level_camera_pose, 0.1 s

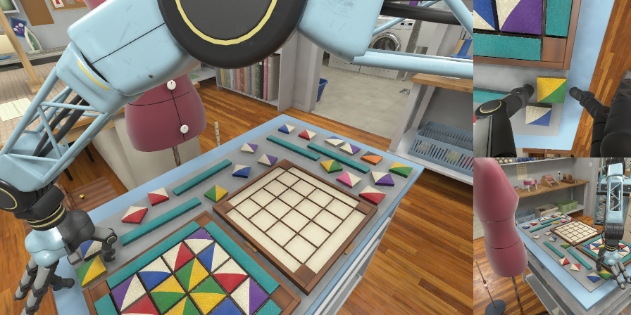R -384 530 312, 0 100 0, -72 0 -69, 69, tips 0 -47 176, 30 123 159, 0 44 178, -30 124 158. Base. Camera 563, -3 58 81, 100 5 0
R404633328500600500428500431069t500500500i500500500m500500500r500500500 B500500500

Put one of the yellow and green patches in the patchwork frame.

Ri500503497r500501499
